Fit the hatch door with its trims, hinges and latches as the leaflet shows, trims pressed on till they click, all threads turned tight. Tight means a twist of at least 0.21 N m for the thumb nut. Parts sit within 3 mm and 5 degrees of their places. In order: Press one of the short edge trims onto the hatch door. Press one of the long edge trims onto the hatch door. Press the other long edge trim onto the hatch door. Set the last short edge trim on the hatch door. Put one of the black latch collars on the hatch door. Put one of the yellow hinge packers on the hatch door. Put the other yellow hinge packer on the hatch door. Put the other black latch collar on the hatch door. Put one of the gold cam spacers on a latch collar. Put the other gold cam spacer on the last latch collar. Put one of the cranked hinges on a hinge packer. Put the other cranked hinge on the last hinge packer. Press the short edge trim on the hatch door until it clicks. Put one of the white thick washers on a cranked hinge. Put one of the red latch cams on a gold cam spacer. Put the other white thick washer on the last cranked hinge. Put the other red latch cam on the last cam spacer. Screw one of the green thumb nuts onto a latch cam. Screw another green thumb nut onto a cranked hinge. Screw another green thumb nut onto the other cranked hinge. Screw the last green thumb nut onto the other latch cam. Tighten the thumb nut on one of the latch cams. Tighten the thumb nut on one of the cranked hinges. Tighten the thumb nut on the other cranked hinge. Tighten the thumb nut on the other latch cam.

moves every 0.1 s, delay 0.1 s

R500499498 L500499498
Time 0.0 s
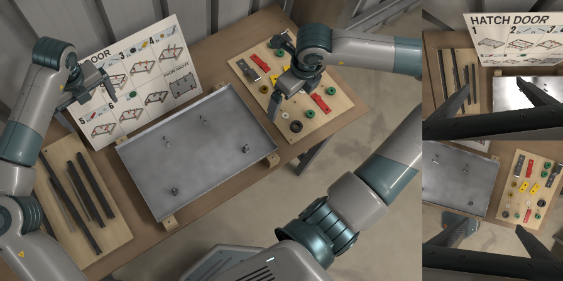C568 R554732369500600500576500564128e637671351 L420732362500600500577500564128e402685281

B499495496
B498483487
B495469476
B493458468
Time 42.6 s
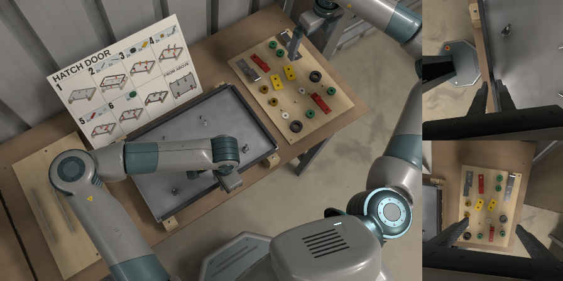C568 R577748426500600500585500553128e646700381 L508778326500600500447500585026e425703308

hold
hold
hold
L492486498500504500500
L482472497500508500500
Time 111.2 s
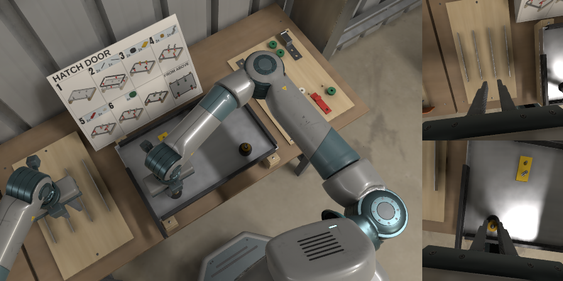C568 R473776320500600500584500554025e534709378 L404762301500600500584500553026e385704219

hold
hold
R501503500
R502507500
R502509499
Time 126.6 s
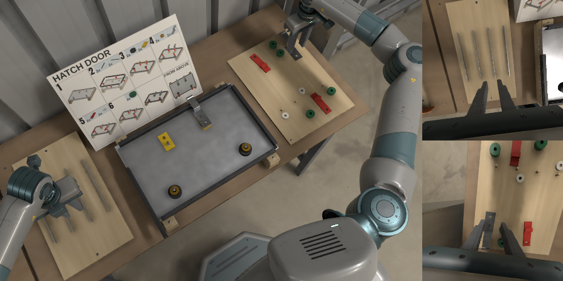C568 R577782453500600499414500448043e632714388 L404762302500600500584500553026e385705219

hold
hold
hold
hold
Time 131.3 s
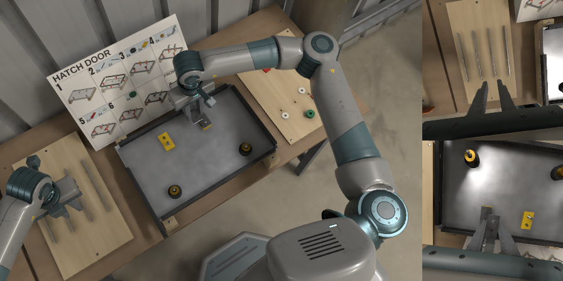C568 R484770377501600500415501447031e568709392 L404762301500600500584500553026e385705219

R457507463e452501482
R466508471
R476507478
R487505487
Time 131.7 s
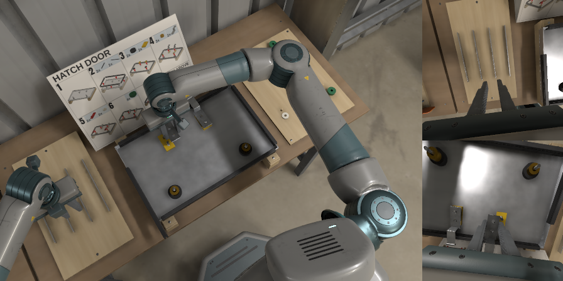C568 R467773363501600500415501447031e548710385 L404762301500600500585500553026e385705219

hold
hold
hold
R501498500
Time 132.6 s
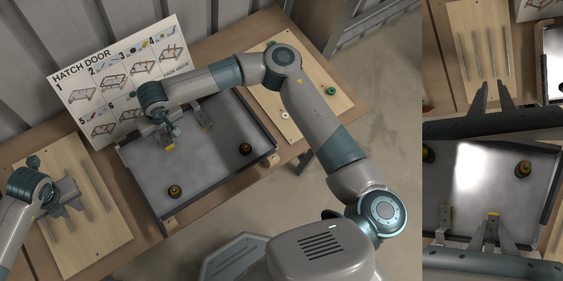C568 R464775361500600500416500446031e546711385 L404762301500600500584500553026e385705219

R501505500
R501505500
hold
hold
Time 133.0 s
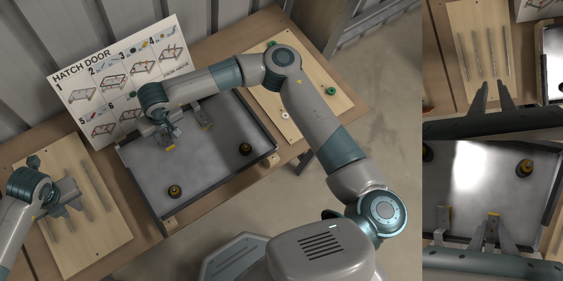C568 R464777361500600500416500446031e546712385 L404762301500600500584500553026e385705219

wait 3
R502498500
hold
hold
R502502500
R502506499
R502508499
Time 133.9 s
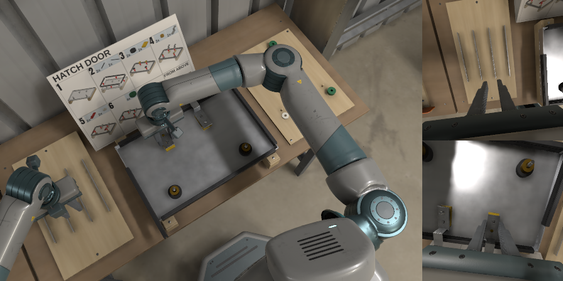C568 R464777361500600500416500446031e547712385 L404762301500600500584500553026e385705219

R502508499500500500500
R501507500
R501506500
hold
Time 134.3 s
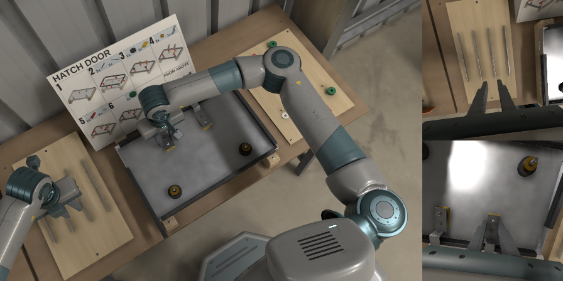C568 R464781361500600500416500446031e546714385 L404762301500600500584500553026e385705219

R502501499
hold
hold
hold
R501500500500500500512
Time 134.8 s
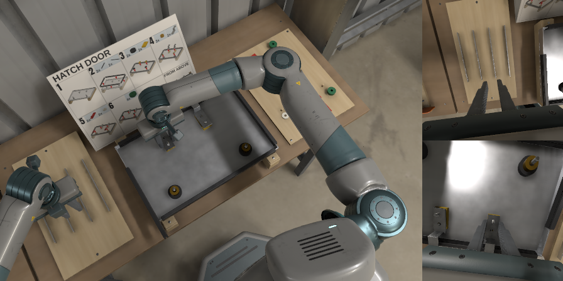C568 R465781361500600500416500446031e547714385 L404762301500600500584500553026e385705219

hold
hold
hold
hold
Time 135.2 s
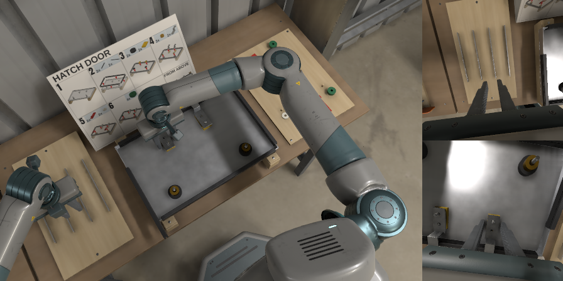C568 R464781361500600500416500446043e546715385 L404762301500600500584500553026e385705219

hold
R505483501 L515496503
R512467503 L531495506
R531457508 L551497510
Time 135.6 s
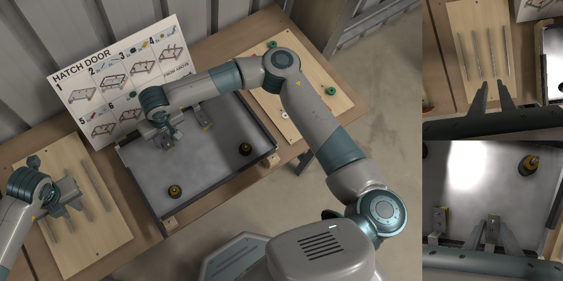C568 R465780361500600500416500446043e547714385 L405762302500600500584500554026e385705219

R551459514 L564503512500500500503e501496538
R567468519 L572509514e502497546
R575478521499500500497 L574513515
R579487522 L570515514
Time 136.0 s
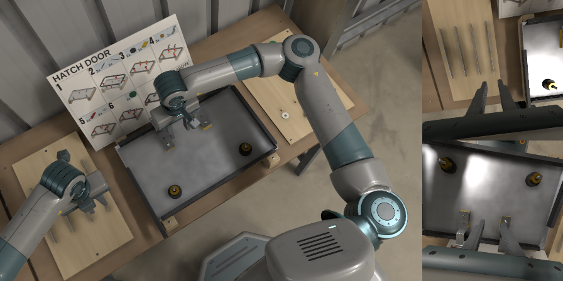C568 R482766366499600500416499446043e567705392 L428763306499600500584500554029e385703236

R581493522 L563517512
R581496522 L550518509
R581499522 L538517506
R581502522 L523512503
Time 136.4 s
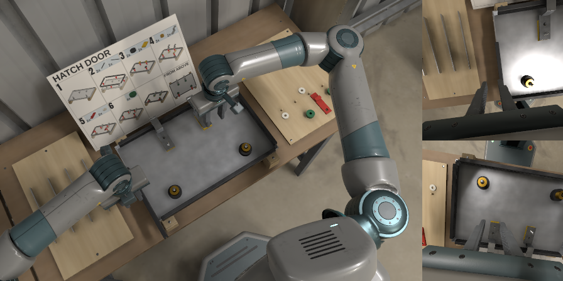C568 R509763374499600500416499446040e595706395 L448769310499600500584500554029e388706252

R581504522
R581506522
R580508521e580506479
R575510520e575505474
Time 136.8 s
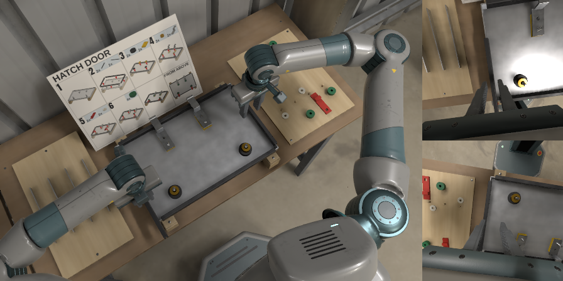C568 R537765382499600500416499446040e625709390 L452772311500600500584500554029e389707254

R568511518e566505473 Le501497501
R556512515e552508476
R542511511e538505480
R526509506501500499500
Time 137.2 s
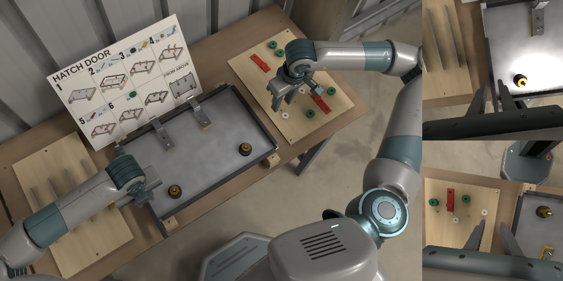C568 R560769388499600499416499446040e646711381 L452772311500600500584500554029e389706254

hold
hold
hold
hold
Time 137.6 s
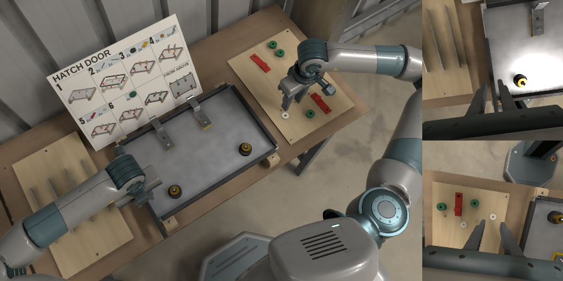C568 R565771389500600500416500446040e649711379 L452772311500600500584500554029e389706254

hold
hold
R499499499
hold
R499499499
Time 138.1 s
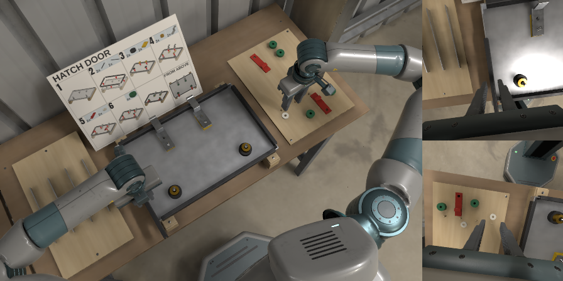C568 R565771389500600500416500446040e649711380 L452772311500600500584500554029e389706254

hold
hold
L500506499
L500513499500501500500
L500517499
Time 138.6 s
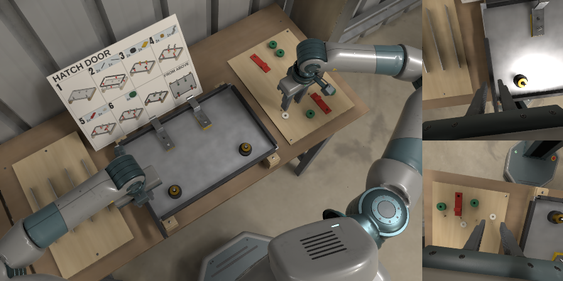C568 R564771389500600500416500446040e649711380 L452774311500600500585500553029e389707254

L500516499
L500513498
L500510498
hold
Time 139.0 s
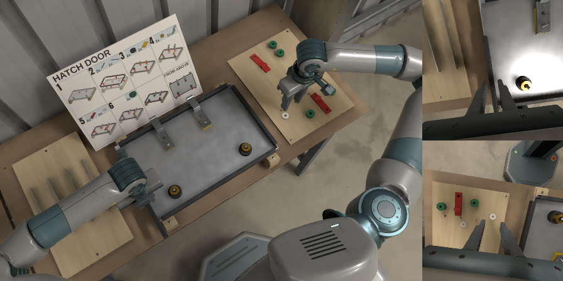C568 R564771389500600500416500446040e649711380 L452779311500600500585500553029e389710254

L500502499
hold
L500499499500500501471
hold
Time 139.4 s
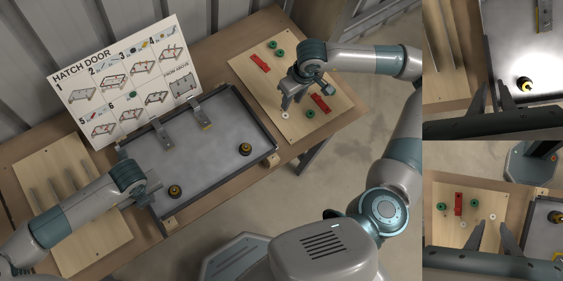C568 R564771389500600500416500446040e649711380 L452779311500600500585500553029e389711254

hold
hold
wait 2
L500498499
L500496499
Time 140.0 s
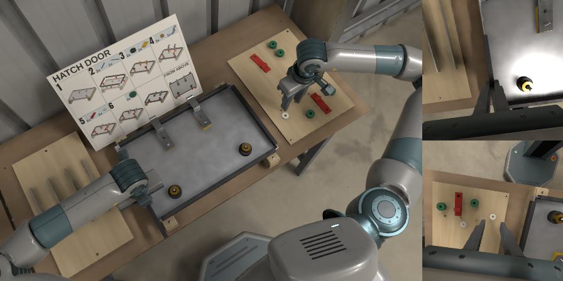C568 R564771389500600500416500446040e649711380 L452779311499600500585501553011e389711255

L500494499
L500493499
hold
hold
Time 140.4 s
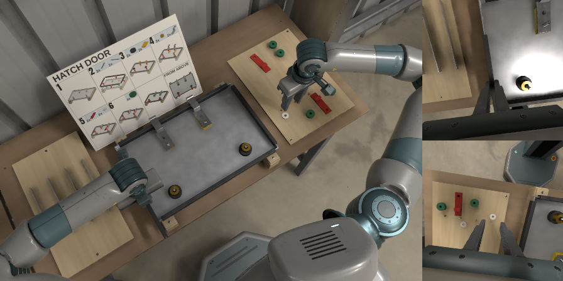C568 R564771389500600500416500446040e649711380 L452777311499600500585501553011e389710255

hold
hold
L500495499
L499491501
L494489509
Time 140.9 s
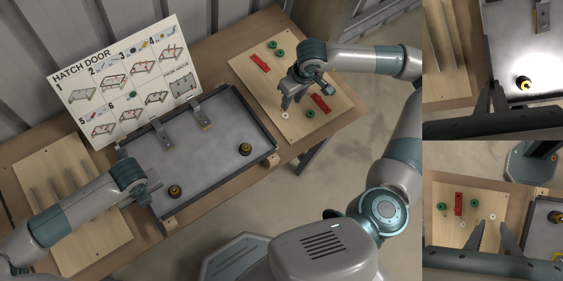C568 R564771389500600500416500446040e649711380 L452776311499600500585501553011e389709255

L488490519
L482494529
L479498533
L481500529
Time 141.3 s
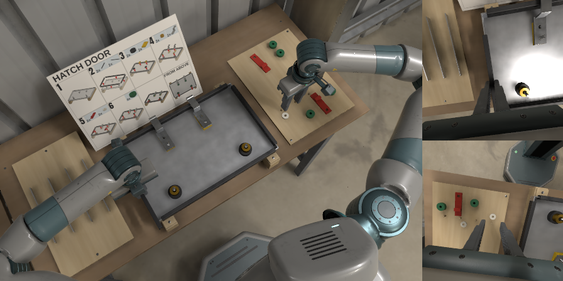C568 R564771389500600500416500446040e649711380 L448774318500600500585500553011e389708256

L485501522
L492500512
hold
hold
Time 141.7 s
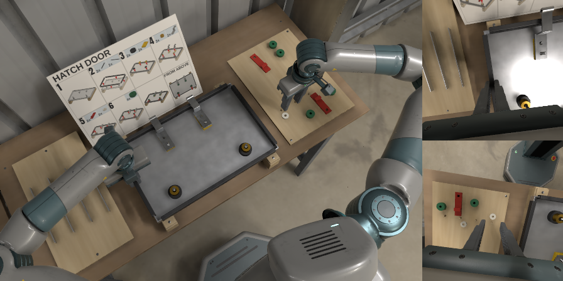C568 R564771389500600500416500446040e649711380 L443774326499600500585501553011e390709260

hold
L499503499e500499500
L499506499
L499508499
L500508499
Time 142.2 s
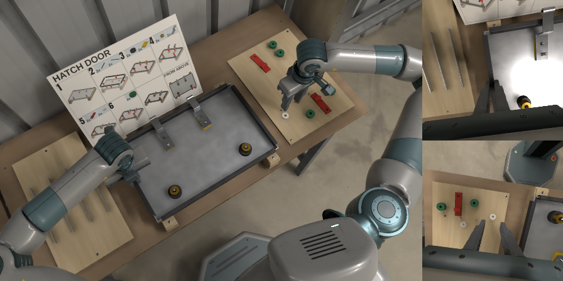C568 R564771389500600500416500446040e649711380 L443776326499600500585501553011e390709259

L500509498
L500508498
L500509498
L500510499
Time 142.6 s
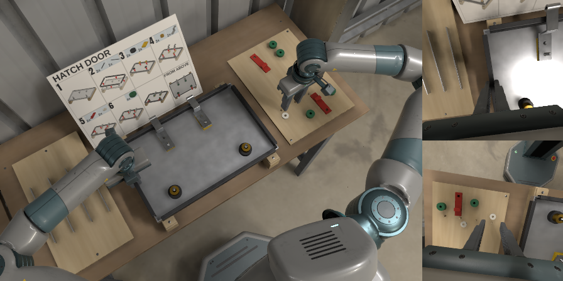C568 R564771389500600500416500446040e649711380 L443779326499600500585501553011e390711259

L500511499
L501511499499499499500
L500508499
hold
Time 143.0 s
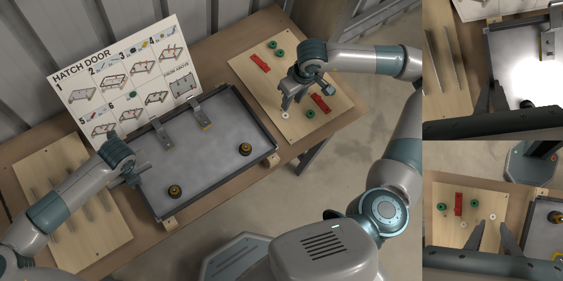C568 R565771389500600500416500446040e649711380 L443781326499600501585500553011e390712259

L500508499499500499500
hold
hold
R499499499 L500506499
L500503499
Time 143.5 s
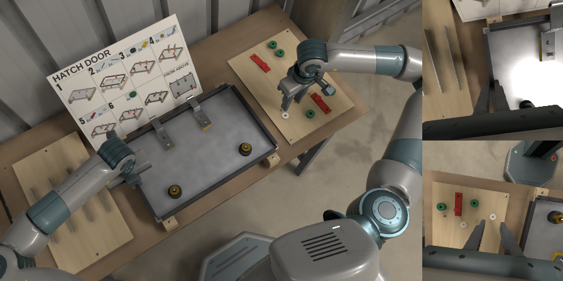C568 R565771389500600500416500446040e648711380 L443781326499600501585500553011e390712259

L500500499
L500497499
hold
hold
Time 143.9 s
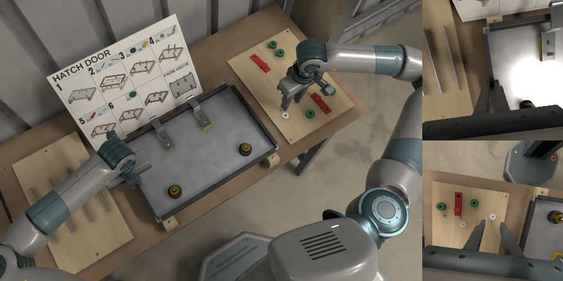C568 R564771389500600500416500446040e648711380 L443781326499600501585500553011e390712259

hold
L500497499499500499515
hold
hold
hold
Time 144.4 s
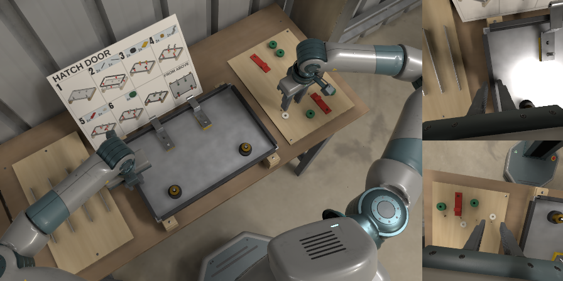C568 R564771389500600500416500446040e649711380 L443781326500600501585500553026e390712259

hold
hold
L500486499
L500475499500500500474
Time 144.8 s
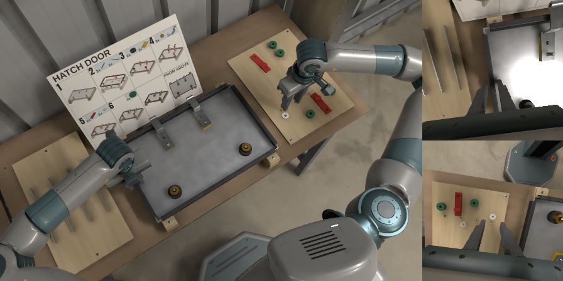C568 R564771389500600500416500446040e649711380 L443781326500600500585500553026e390712259

L500475499
hold
hold
hold
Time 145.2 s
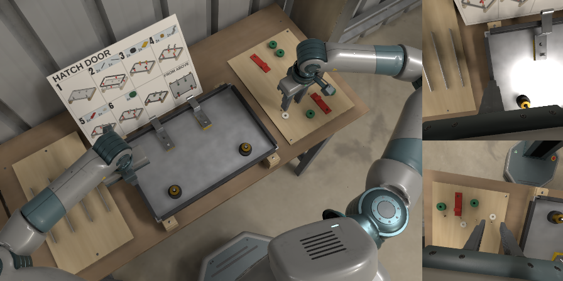C568 R564771389500600500416500446040e649711380 L443774326500600500585500553000e390708259

L500503499
L501507499
L501509499
L500508499
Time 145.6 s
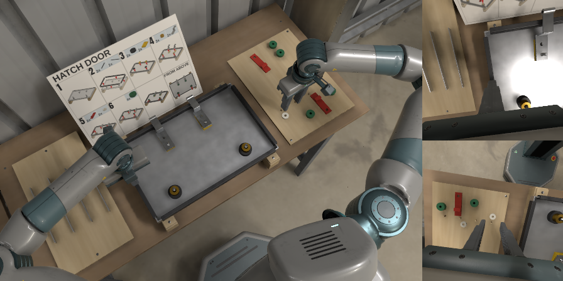C568 R564771389500600500416500446040e649711380 L443775326500600500585500553000e390709259

L500505499
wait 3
L500506499
L500509499
L500513499
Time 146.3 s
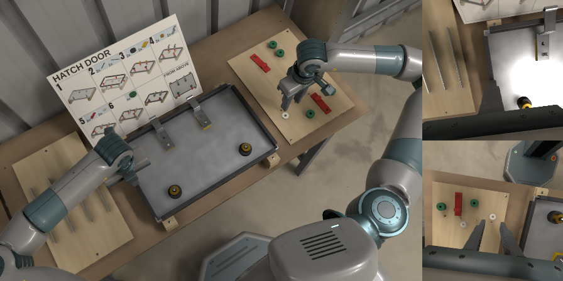C568 R564771389500600500416500446040e649711380 L443777326500600500585500553000e390710259

L500515499
L500516499
hold
hold
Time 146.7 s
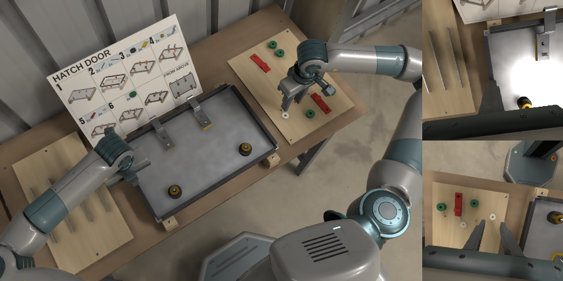C568 R565771389500600500416500446040e648711380 L443777326500600500585500553000e390710259

L500508499
L500500499e501497501
L500494499e500494500
L500489499e501491501
L500488498
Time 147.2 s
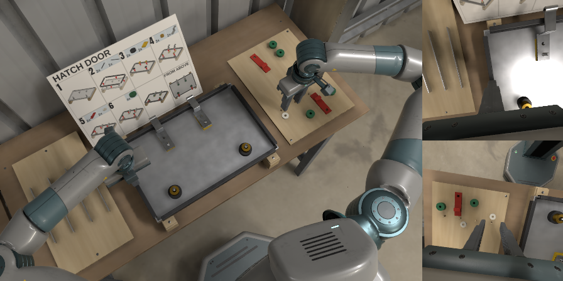C568 R564771390500600500416500446040e648712380 L443777326500600499585500553000e390710260

hold
hold
hold
hold
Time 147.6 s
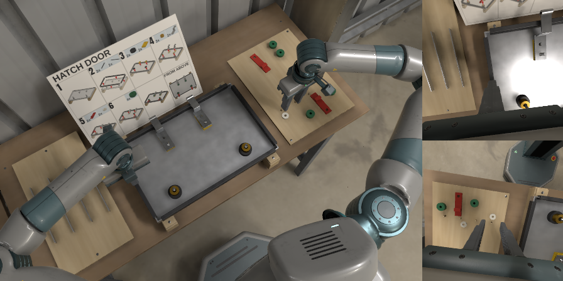C568 R564771389500600500416500446040e649711380 L443774326500600500585500553000e390707259

hold
R500512499 L491491493
R500525498 L480483485
R500534498 L464477476
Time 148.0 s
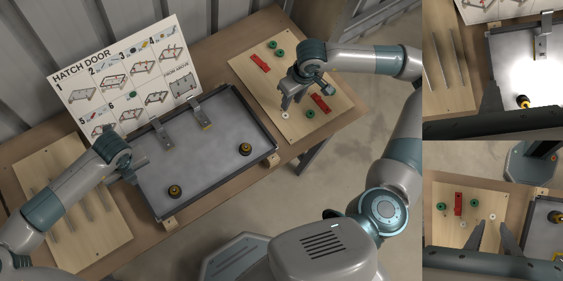C568 R564773390500600500416500446040e649713380 L441772325500600500585500553000e389706256

R499532498 L452476468
R499521498 L444478463
L442480461e492493441
R500502499 L445484463
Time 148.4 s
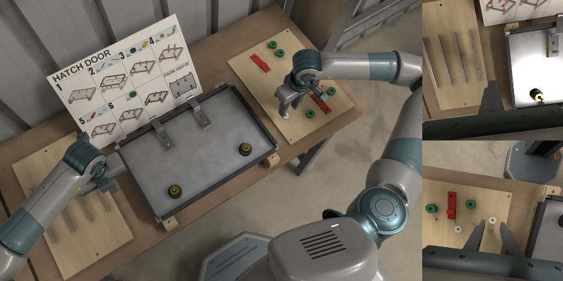C568 R564783389500600500416500446040e649716380 L425765315500600500585500553000e385704236

L450488466
L459494472
L468500478
L481502487
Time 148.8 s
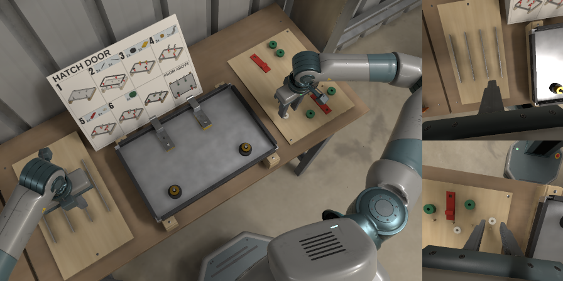C568 R564783389500600500416500446040e649716380 L409761305501600500585499553000e385704224

hold
L498500498
hold
hold
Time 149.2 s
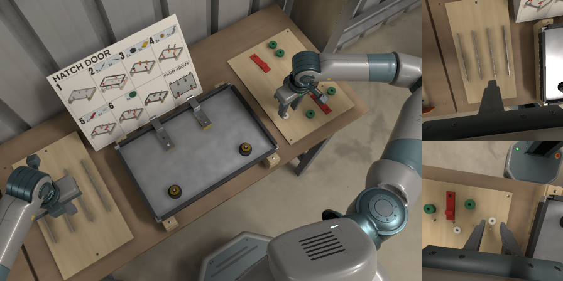C568 R564783389500600500416500446040e649716380 L404762302500600500585500553000e385705219

R501507499
R501516499
R501521499
R501520499
